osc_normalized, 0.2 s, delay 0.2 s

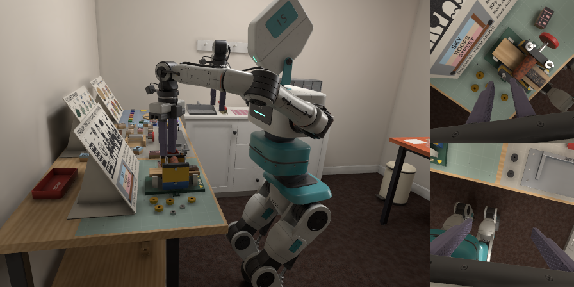R 261 -216 1082, 0 0 -100, 0 -100 0, 128. L 544 143 998, 0 0 -100, -72 -69 0, 34. Base. Camera 676 1054 1327, -30 -90 -31, -95 29 5

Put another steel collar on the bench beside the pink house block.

[0.000, 0.000, 0.000, 0.000, 0.000, 0.000, -1.00, -0.007, -0.207, 0.003, -0.009, -0.008, -0.056, 0.47, 0.000, 0.000, 0.000]
